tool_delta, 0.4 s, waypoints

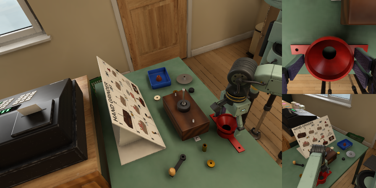R 237 608 412, 0 100 0, -29 0 96, 92. Base. Camera 672, -12 69 72, 98 17 0

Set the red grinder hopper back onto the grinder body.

R500500500500500500483 B500501500
